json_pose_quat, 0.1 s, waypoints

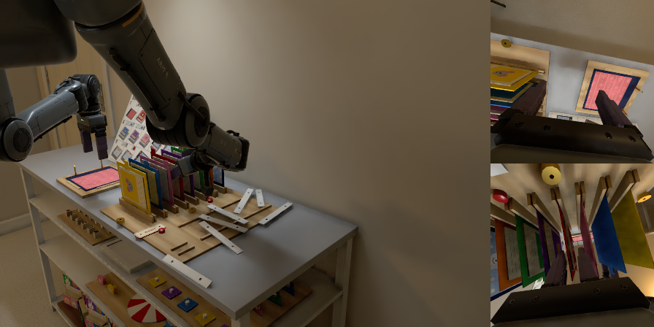R 471 197 125, 0 87 -50, -100 0 0, 24. L 338 454 168, 0 0 -100, 0 100 0, 94. Base. Camera -175 -736 555, 67 66 -34, 70 -71 -1
{"right": {"position": [0.471, 0.197, 0.125], "rotation": [0.352, -0.613, 0.612, 0.354], "gripper": 0.024}, "left": {"position": [0.338, 0.454, 0.168], "rotation": [0.000, 0.000, 1.000, 0.000], "gripper": 0.094}, "base": [0.000, 0.000, 0.000]}

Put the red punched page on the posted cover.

{"right": {"position": [0.471, 0.202, 0.123], "rotation": [0.352, -0.613, 0.613, 0.353]}, "left": {"position": [0.338, 0.454, 0.169]}}
